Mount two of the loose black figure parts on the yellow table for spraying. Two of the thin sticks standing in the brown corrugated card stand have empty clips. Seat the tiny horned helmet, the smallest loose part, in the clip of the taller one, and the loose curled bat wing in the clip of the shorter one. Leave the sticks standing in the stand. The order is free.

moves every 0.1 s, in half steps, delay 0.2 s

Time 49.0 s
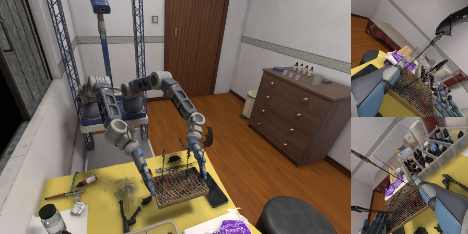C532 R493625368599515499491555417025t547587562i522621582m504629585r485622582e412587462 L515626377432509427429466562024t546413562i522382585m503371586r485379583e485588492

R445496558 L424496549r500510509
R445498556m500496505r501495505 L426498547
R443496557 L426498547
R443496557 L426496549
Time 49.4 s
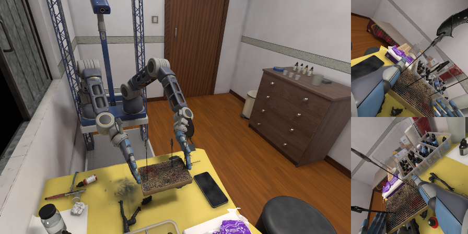C532 R480624379599515499490555417025t547587562i522621582m504629585r485622581e401572469 L502625388432509427429466562023t546413562i522383586m503371586r486380583e481575501

R443496557 L426496549r500509509
R444498554r500495506 L426496547
R444496554m500496504 L424496548
R442496555 L424498548r500508508
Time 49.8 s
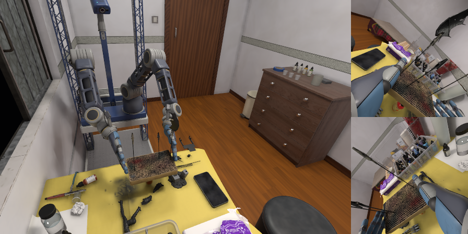C532 R466624390599516499490555417025t547587562i522621582m504629585r486622581e392562476 L488626399432509427429466562023t546413562i522382585m503371586r485380583e474565508

R443498557 L426498547r500508508
R444502554m500496505r500495505 L430502546r500508508
R453520548 L437520542
R465542539 L447542533
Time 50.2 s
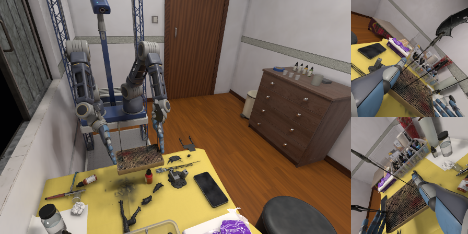C532 R453624401599516499490555417025t547587562i522621582m504629585r485622582e385555484 L474626409432509427429466562023t546413562i522382585m503371586r485378582e466557514

R482560524m500497503r500495505 L465562518
R497570511m500496504 L483572505
R506568507r500494506 L490568501
R505556505m500495505 L492556500i500501500e534538466
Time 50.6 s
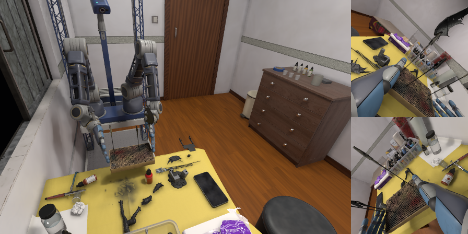C532 R444633408599515499491555417025t547587562i522621582m504630585r485622581e384554485 L465634417432509427429466562024t546413562i522382585m503371586r485378582e464557512

R505542505 L491542498i501498497e528532474
R508530506 L491530498e521524478
R508520506 L491520498r501509509e514518484
R507514504m501496505 L491514498i500497496
